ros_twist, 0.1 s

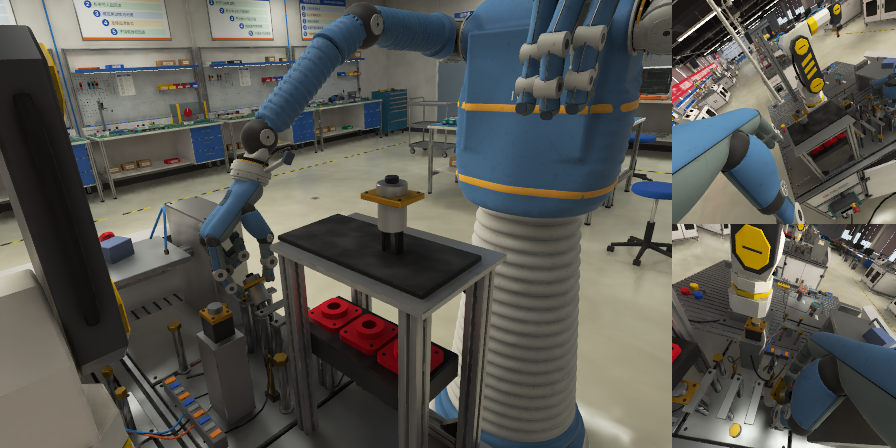R 927 -210 1075, -15 23 -96, 96 -19 -20, 24, tips 26 41 197, 27 111 199, 11 70 104, -18 66 93. L 688 293 1449, 0 0 -100, -100 0 0, 154, tips 27 17 196, 37 -167 198, 7 -168 200, -22 -169 194. Camera 1330 514 1498, -63 -69 -35, -72 69 -6

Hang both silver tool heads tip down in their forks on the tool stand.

right_twist: {linear: {x: -0.015, y: 0.008, z: 0.021}, angular: {x: -0.47, y: -0.07, z: 0.21}}
right_gripper: {position: 0.009}
right_thumb: {thumb_x: 0.000, thumb_y: 0.000, thumb_z: 0.000}
right_index: {index_x: 0.000, index_y: 0.000, index_z: 0.000}
right_middle: {middle_x: 0.001, middle_y: 0.012, middle_z: -0.020}
right_ring: {ring_x: 0.000, ring_y: 0.015, ring_z: -0.015}
left_twist: {linear: {x: -0.002, y: -0.004, z: 0.002}, angular: {x: 0.00, y: 0.00, z: 0.00}}
left_gripper: {position: 0.154}
left_thumb: {thumb_x: 0.000, thumb_y: 0.000, thumb_z: 0.000}
left_index: {index_x: 0.000, index_y: 0.000, index_z: 0.000}
left_middle: {middle_x: 0.000, middle_y: 0.000, middle_z: 0.000}
left_ring: {ring_x: 0.000, ring_y: 0.000, ring_z: 0.000}
